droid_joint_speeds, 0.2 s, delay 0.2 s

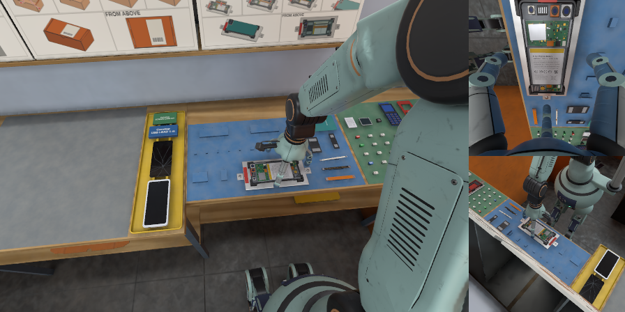R joints -1 18 124 0 29 31, 371 9 880, 0 0 -100, 87 -50 0, 135, tips 0 -75 147, 65 38 148, -65 38 147. Torso joints 254. Base. Camera 42 203 1488, 53 -6 -85, -10 -99 0

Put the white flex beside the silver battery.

[0.15, 0.01, -0.02, 0.09, 0.01, -0.25, 0.26, 0.000, 0.018, 0.002, -0.035, -0.020, 0.003, 0.038, -0.020, 0.003, 0.000, 0.000, 0.000, 0.00]
